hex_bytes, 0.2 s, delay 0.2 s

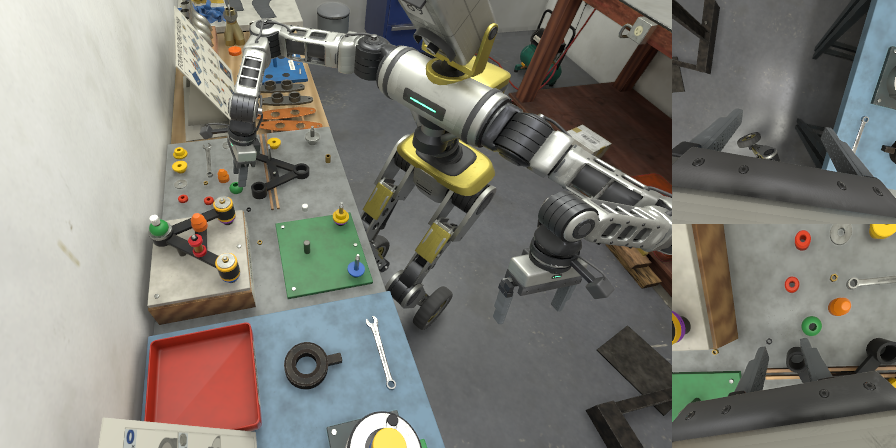R -238 735 758, -19 98 -8, -39 0 92, 45. L 374 628 318, 6 97 -25, -97 0 -23, 110. Base. Camera 836, 3 78 63, 100 -3 0

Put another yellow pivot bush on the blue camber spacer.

9529D487A7978439BD978800800800800800800000800800800
